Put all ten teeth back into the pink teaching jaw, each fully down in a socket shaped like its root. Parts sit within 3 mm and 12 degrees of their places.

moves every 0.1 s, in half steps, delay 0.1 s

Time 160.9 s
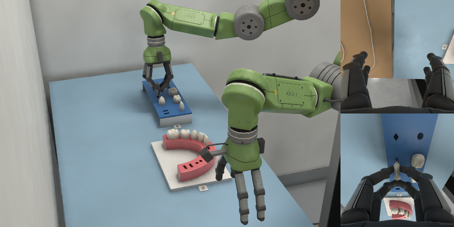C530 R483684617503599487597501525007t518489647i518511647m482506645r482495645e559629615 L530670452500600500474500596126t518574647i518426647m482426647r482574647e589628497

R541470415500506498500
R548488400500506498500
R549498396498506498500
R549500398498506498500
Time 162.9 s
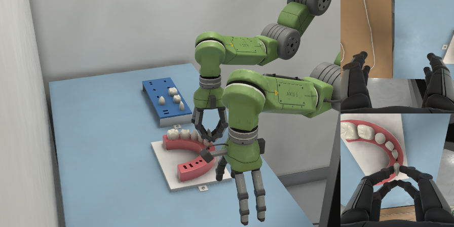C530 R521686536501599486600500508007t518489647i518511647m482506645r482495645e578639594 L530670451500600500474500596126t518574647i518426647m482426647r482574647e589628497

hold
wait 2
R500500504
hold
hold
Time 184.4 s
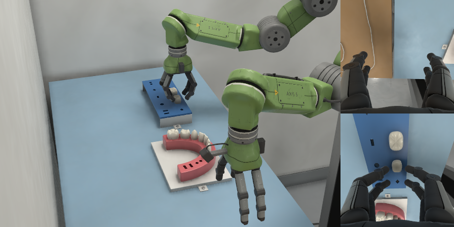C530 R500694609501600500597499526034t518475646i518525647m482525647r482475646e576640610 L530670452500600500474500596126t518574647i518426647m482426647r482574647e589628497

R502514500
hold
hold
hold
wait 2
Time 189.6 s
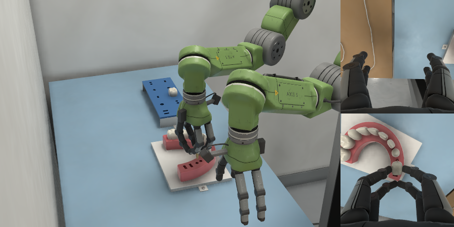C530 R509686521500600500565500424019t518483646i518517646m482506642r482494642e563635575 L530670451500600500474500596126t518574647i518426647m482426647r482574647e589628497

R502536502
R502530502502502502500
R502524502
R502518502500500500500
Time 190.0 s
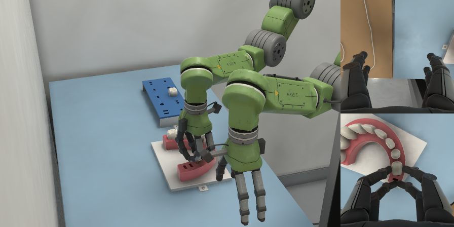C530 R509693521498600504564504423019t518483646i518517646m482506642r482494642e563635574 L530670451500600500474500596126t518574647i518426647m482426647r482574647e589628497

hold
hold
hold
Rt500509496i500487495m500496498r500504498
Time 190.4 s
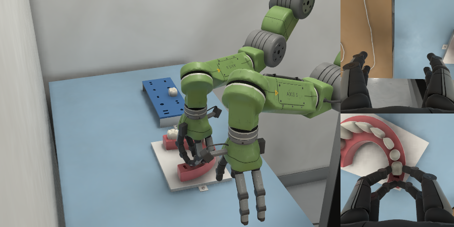C530 R509695521498600504564504424020t518482647i518518647m482507643r482493643e563636574 L530670451500600500474500596126t518574647i518426647m482426647r482574647e589628497

Rt500503499i500496499m500499500r500501500
Rt500499500i500501500m500501500r500499500
Rt500499500i500501500m500501500
Rt500498500i500502500m500502500r500498500
Rt500498500i500502500m500502500r500497500
R500496502r500498500
R502478502t500494500i500506500m500511502r500489502
R503460506t500493500i500507500m500515503r500485503
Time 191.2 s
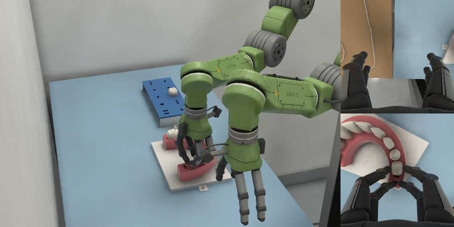C530 R509693521498600504564504424028t518478647i518522647m482511643r482489643e563635574 L530670451500600500474500596126t518574647i518426647m482426647r482574647e589628497

R500450520500492500500m500515503r500486503
R496452541500482500500m500510502r500490502
R491464569498474498500
R490482594500470498500
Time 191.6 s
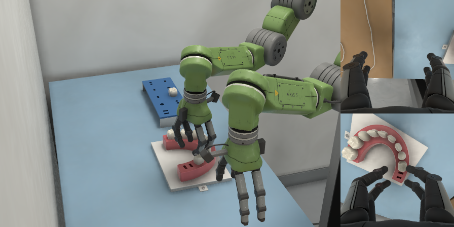C530 R508684528498600503573504431039t518472647i518527647m482526646r482474646e564636579 L530670451500600500474500596126t518574647i518426647m482426647r482574647e589628497

R487494606500468500500
R488498608500468500500
R488500608500468498500
R487500606502468498500m500501501
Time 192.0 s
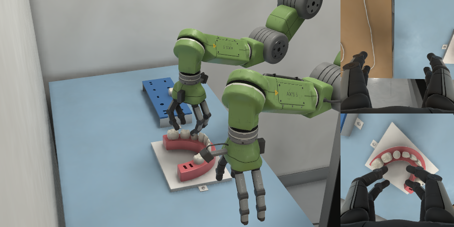C530 R505683551498600501587503450039t518472647i518528647m482526646r482473646e569640591 L530670452500600500474500596126t518574647i518426647m482426647r482574647e589628497

R487500606502466500500
R488500608500466500500m500501500
R490500608500468498500
R490500608502468498500
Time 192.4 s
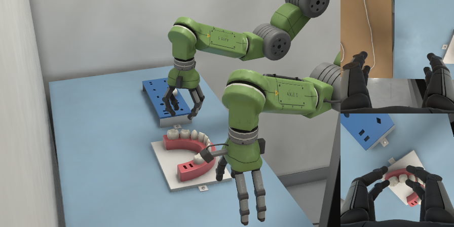C530 R502683573498600500596502472039t518472647i518528647m482527647r482473646e573641600 L530670451500600500474500596126t518574647i518426647m482426647r482574647e589628496

R488500608502468500500
R488500608502468500500
R488500608502468500500
R488498608502468500500
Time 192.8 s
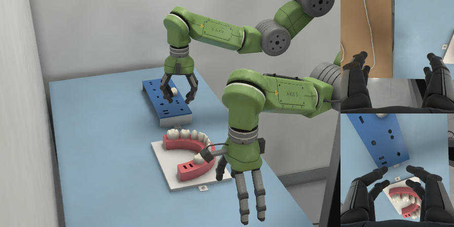C530 R499683596499600500600501496039t518472647i518528647m482528647r482473646e574640607 L530670452500600500474500596126t518574647i518426647m482426647r482574647e589628497

R490500608502468498500
R489504606500468498500
R490514592500470500500
R494528571502476500500
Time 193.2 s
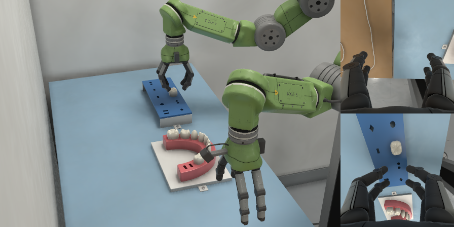C530 R496685617500600499598500519039t518472647i518528647m482528647r482473646e572638612 L530670452500600500474500596126t518574647i518426647m482426647r482574647e589628496

R498542540502484500500
R500548516
R502542502502498502500
R502528498
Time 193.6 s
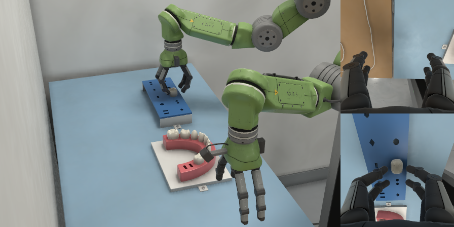C530 R496694623500600500597500526039t518472647i518528647m482528647r482473646e572640613 L530670452500600500474500596126t518574647i518426647m482426647r482574647e589628497

R502512500
R502504500
hold
hold
hold
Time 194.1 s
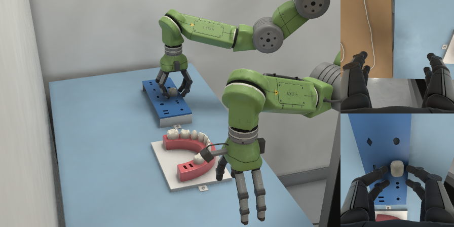C530 R496696623500600500597500526039t518472647i518528647m482528647r482473646e572641613 L530670452500600500474500596126t518574647i518426647m482426647r482574647e589628497

hold
hold
R504498500
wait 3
Rt500505500i500495500m500495500r500504501
Rt500511500i500489500m500489500r500510501
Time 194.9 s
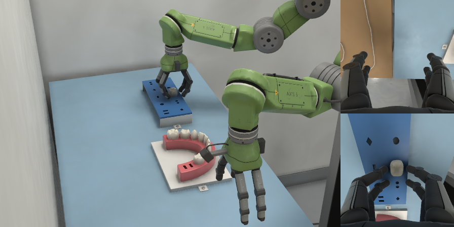C530 R496696623500600500597500526037t518473647i518527647m482527647r482474646e573641613 L530670452500600500474500596126t518574647i518426647m482426647r482574647e589628497

Rt500509500i500491500m500491500r500508500
Rt500504499i500493498m500494498r500507498
Rt500507497i500487495m500490496r500510496
Rt500512494i500481492m500485493r500515493
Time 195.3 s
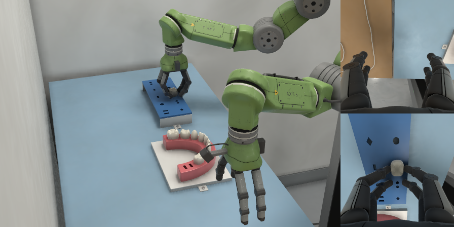C530 R496696623500600500597500526025t518479647i518520646m482516645r482484645e573641613 L530670452500600500474500596126t518574647i518426647m482426647r482574647e589628497

R500490500t500513495m500487495
R500472500t500514495i500481494m500491497r500509497
R502448496500504500500m500496499
R503428488500514500500r500504499
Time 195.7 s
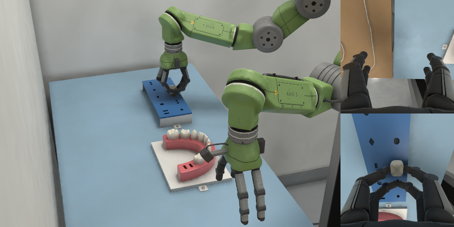C530 R496690622500600500597500525024t518480646i518520647m482506641r482494642e572639613 L530670452500600500474500596126t518574647i518426647m482426647r482574647e589628497

R503426468500524500500
R501444437500532500500
R502468411498534498500
R505488399498536498500
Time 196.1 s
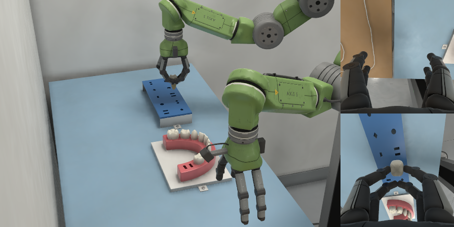C530 R496679610500600500600500504024t518480646i518520647m482507642r482494642e571636610 L530669452500600500474500596126t518574647i518426647m482426647r482574647e589628497

R505498395500538500500
R507500395500538500500
R507498395498536500500
R507498395498536500500
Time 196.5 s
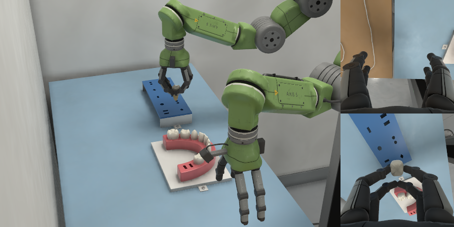C530 R497678587500600501597501477024t518480646i518520647m482507642r482494642e569638604 L530670452500600500474500596126t518574647i518426647m482426647r482574647e589628497

R507500397498538500500
R505498397498538500500
R505498397498538500500
R507498397498538500500
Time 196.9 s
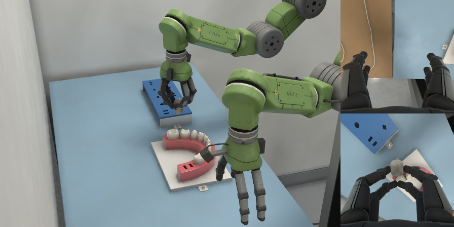C530 R498679565500600501587501451024t518480646i518520647m482507642r482494642e565638595 L530670452500600500474500596126t518574647i518426647m482426647r482574647e589628497

R507498399498538500500
R507498399498538500500
R507498399498538500500
R507498399498538500500
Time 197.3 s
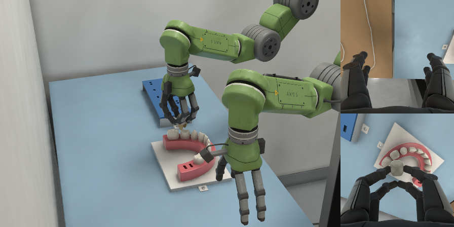C530 R499679543500600501570501429024t518480646i518520647m482507642r482494642e560636584 L530670451500600500474500596126t518574647i518426647m482426647r482574647e589628497

R507498401498536500500
R508500405498536500500
R507506417498534502500
R505520439498528502500
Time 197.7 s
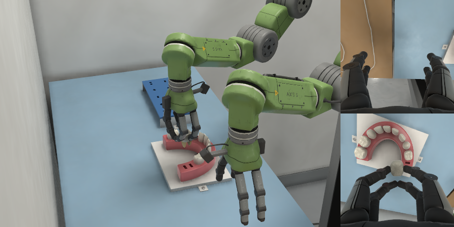C530 R500679522500600501549501413024t518480646i518520647m482507642r482494642e556631573 L530670451500600500474500596126t518574647i518426647m482426647r482574647e589628497

R504530463498520500500
R502530486498510500500
R500522502
R501510506
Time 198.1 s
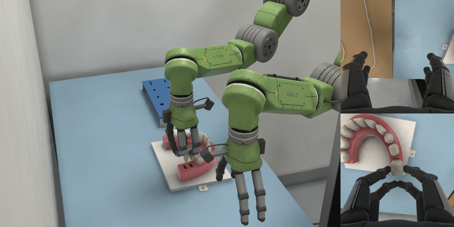C530 R500685516500600501541501409024t518480646i518520647m482507642r482494642e556630570 L530670451500600500474500596126t518574647i518426647m482426647r482574647e589628497

hold
hold
R500498502
R500498502498502500500
R500506502500500500500
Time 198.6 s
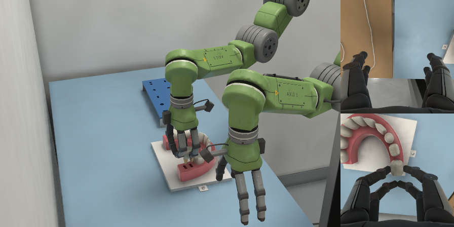C530 R500686517500600500541500409024t518480646i518520647m482507642r482494642e556630570 L530670451500600500474500596126t518574647i518426647m482426647r482574647e589628497

R500520504
R502530502502498502500
R502534504
R502528502
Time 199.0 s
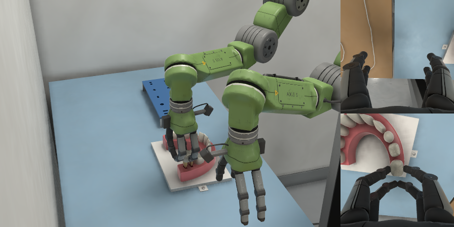C530 R500691517500600502542502409024t518480646i518520647m482507642r482494642e556630570 L530670451500600500474500596126t518574647i518426647m482426647r482574647e589628497

R502520502
R502512502
hold
hold
